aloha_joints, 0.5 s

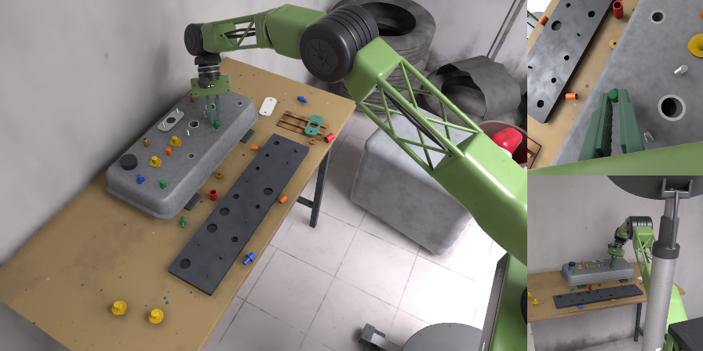R joints 13 64 54 20 92 -147, 1014 -126 99, -37 44 -82, 76 64 0, 10. Torso joints 624. Camera 459 569 933, 31 -55 -77, -87 -49 0
[0.219, 1.113, 0.937, 0.357, 1.599, -2.574, 0.10, 0.624]

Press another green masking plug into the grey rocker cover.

[0.218, 1.114, 0.941, 0.354, 1.591, -2.575, 0.00, 0.623]
